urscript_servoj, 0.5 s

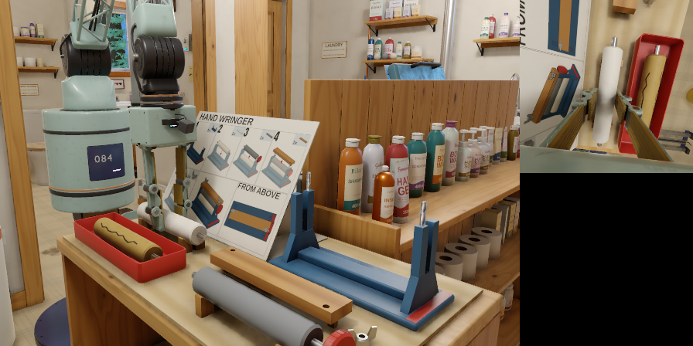R joints 10 48 114 2 16 -12, 730 -122 63, 3 0 -100, 0 -100 0, 43. Torso joints 206. Camera 1519 -586 358, -71 67 -21, 68 73 0
servoj([0.1759, 0.8386, 1.9900, 0.0302, 0.2834, -0.2050])
rq_move(193)
set_torso([0.206])

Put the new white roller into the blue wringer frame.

servoj([0.1643, 0.7788, 1.9422, 0.0109, 0.3859, -0.1759])
rq_move(211)
